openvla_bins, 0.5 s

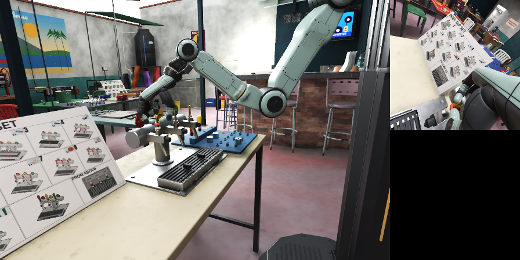R -129 -19 765, 7 97 25, -99 10 -13, 4, tips 22 38 129, 24 70 130, 8 53 77, -13 51 69. Base. Camera 1149, -4 -97 -25

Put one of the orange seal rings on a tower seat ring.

128 134 130 128 128 128 1 128 128 128 128 128 128 128 128 128 128 128 128 128 128 128
